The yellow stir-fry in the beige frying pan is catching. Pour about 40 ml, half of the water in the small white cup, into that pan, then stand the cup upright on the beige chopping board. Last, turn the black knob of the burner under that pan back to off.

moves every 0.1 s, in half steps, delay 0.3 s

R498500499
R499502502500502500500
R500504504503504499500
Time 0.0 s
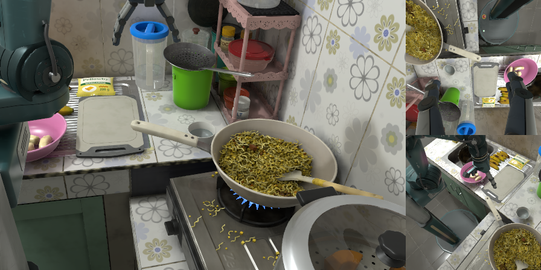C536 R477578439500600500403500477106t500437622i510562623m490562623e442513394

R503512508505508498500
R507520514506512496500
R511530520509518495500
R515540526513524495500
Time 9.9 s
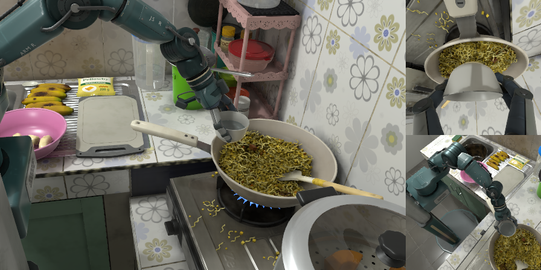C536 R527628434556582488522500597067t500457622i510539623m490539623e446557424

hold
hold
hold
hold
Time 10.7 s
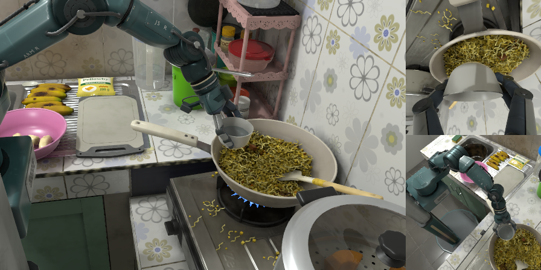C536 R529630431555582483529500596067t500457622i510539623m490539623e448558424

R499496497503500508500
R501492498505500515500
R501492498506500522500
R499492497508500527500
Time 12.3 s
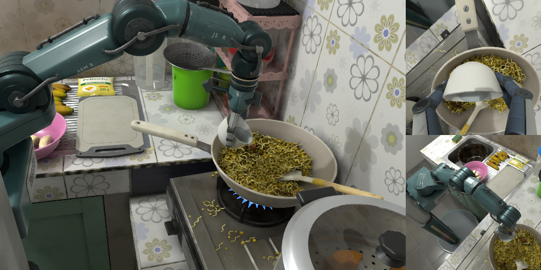C536 R528629431494600502529500596067t500457622i510539623m490539623e477564416

R501494498504500510500
R499496497503500508500
R499496497501500507500
R498496499502500505500
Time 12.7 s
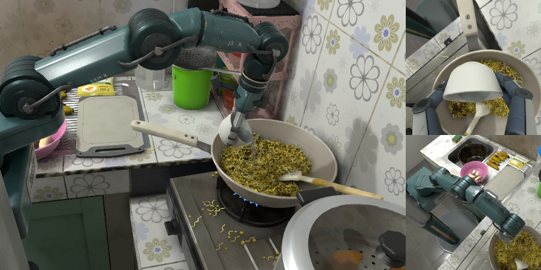C536 R529628431482598505529500596067t500457622i510539623m490539623e483568413

hold
hold
hold
hold
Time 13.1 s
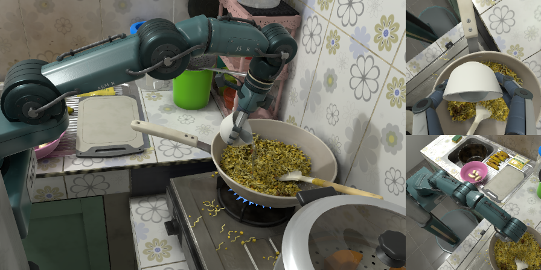C536 R529627431476597507529500596067t500457622i510539623m490539623e487571411

hold
hold
R496500500498500495500
R494504500496500488500
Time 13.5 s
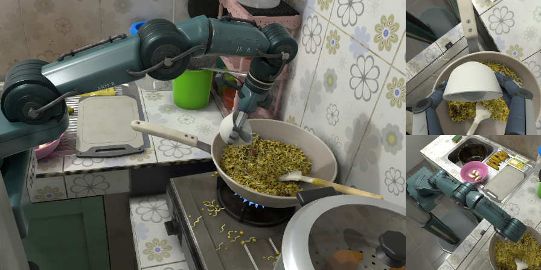C536 R529627431476597507529500596067t500457622i510539623m490539623e487571411

R492506503494500478500
R490508503492500473500
R490506503490500468500e441470528
R491504501488500465500e435476527
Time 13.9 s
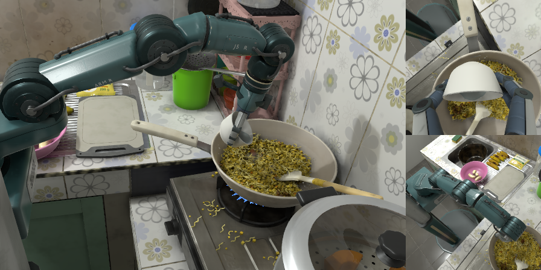C536 R529628431480598506529500596067t500457622i510539623m490539623e484569412

R491500501488500465500e437472522
R494494500490500466500e441474517
R496494498491500468500
R498494499491500470500
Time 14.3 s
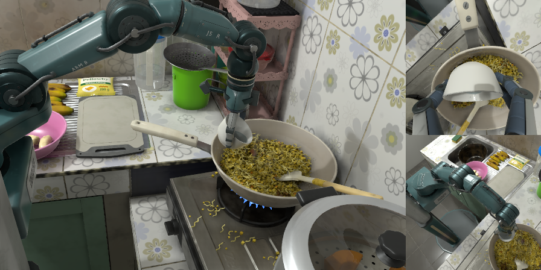C536 R528630431504600499529500596067t500457622i510539623m490539623e471562418

R498496499490500468500
R498496499490500466500
R496494498491500470500
R498494499491500475500
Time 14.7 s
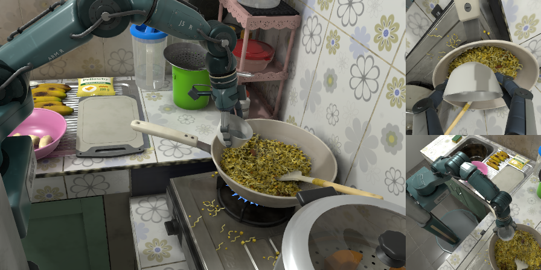C536 R528629431528596492529500596067t500457622i510539623m490539623e459557421

R501496498494500478500
R499498497495500485500
R498498499
R500498500499500497500
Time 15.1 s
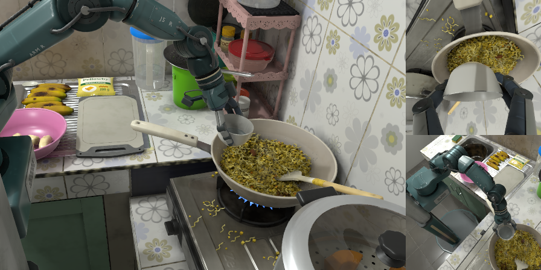C536 R528628431549586485528500596067t500457622i510539623m490539623e450556423

hold
hold
hold
hold
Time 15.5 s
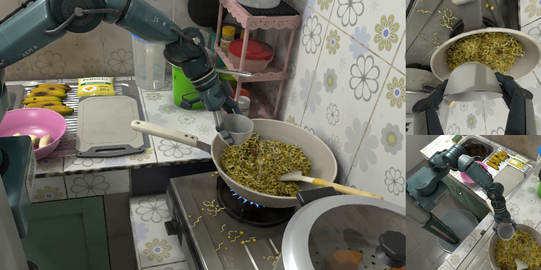C536 R528628431555582483528500596067t500457622i510539623m490539623e447557424

hold
hold
hold
hold
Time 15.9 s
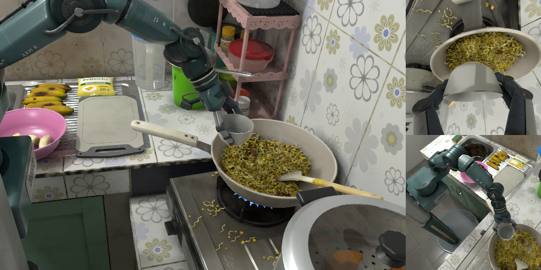C536 R528628431555582483528500596067t500457622i510539623m490539623e447557424

hold
hold
hold
hold
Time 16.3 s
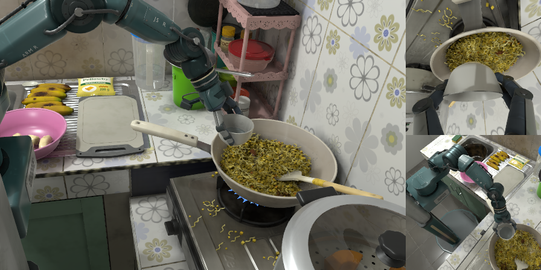C536 R528628431555582483528500596067t500457622i510539623m490539623e447557424

hold
hold
hold
hold
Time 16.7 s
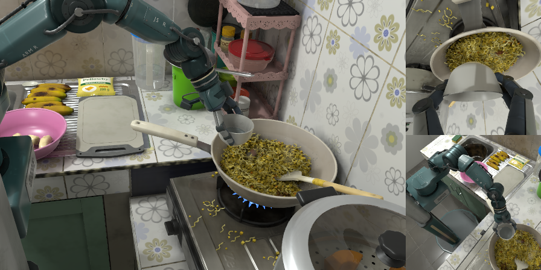C536 R528628431555582483528500596067t500457622i510539623m490539623e447557424

hold
hold
hold
hold
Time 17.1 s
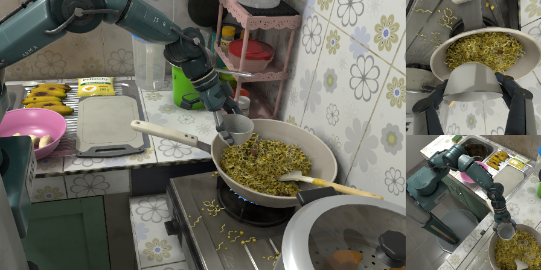C536 R528628431555582483528500596067t500457622i510539623m490539623e447557424

hold
hold
hold
hold
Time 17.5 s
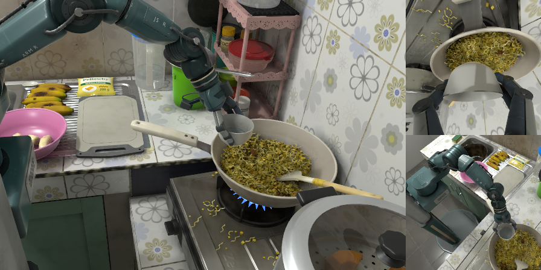C536 R528628431555582483528500596067t500457622i510539623m490539623e447557424

hold
hold
hold
hold
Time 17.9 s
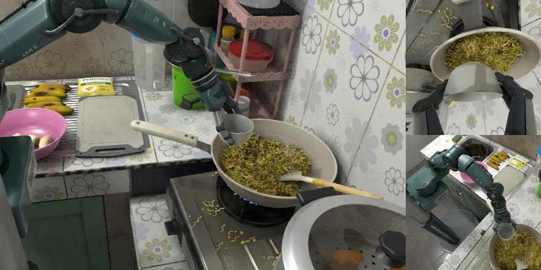C536 R528628431555582483528500596067t500457622i510539623m490539623e447557424

hold
hold
hold
hold
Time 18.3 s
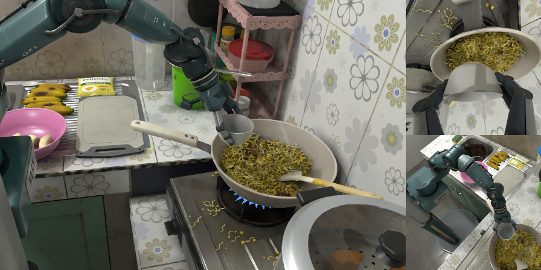C536 R528628431555582483528500596067t500457622i510539623m490539623e447557424

hold
hold
hold
hold
